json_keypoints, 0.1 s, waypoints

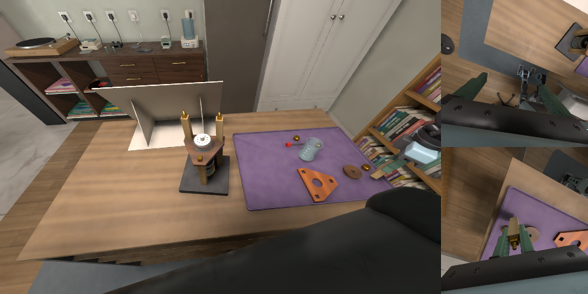R 311 -632 84, 0 0 -100, -47 88 0, 19. L 330 299 383, 0 0 -100, 0 -100 0, 110. Base. Camera 198 -20 500, 62 -17 -76, -26 -97 0
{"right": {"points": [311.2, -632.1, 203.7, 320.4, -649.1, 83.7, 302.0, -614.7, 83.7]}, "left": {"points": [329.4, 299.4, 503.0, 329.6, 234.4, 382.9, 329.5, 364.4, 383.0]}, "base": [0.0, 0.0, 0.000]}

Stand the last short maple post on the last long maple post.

{"right": {"points": [315.9, -615.7, 212.4, 320.3, -624.3, 92.4, 311.0, -606.5, 92.4]}, "left": {"points": [328.7, 299.5, 502.4, 328.7, 234.6, 382.4, 328.7, 364.6, 382.5]}, "base": [-0.8, -0.1, -0.001]}
